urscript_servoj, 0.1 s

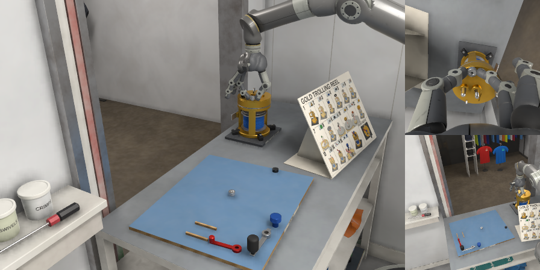R joints -8 59 -23 53 -4 85 -43, 787 -32 1006, 0 0 -100, 99 12 0, 18, tips 0 -23 175, 30 95 176, 0 19 178, -30 95 176. Torso joints 818. Base. Camera 98 1320 1522, 52 -75 -41, -83 -56 -4
servoj([-0.1364, 1.0242, -0.4040, 0.9332, -0.0659, 1.4773, -0.7484])
rq_move(224)
set_thumb([0.000, -0.023, 0.175])
set_index([0.030, 0.095, 0.176])
set_middle([0.000, 0.019, 0.178])
set_ring([-0.030, 0.095, 0.176])
set_torso([0.818])
set_base([0.000, 0.000, 0.0000])

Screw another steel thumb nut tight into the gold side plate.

servoj([-0.1096, 1.0142, -0.3401, 0.9327, -0.1206, 1.4685, -0.9985])
rq_move(216)
set_thumb([0.000, -0.026, 0.175])
set_middle([0.000, 0.022, 0.178])
set_base([0.000, 0.000, 0.0003])
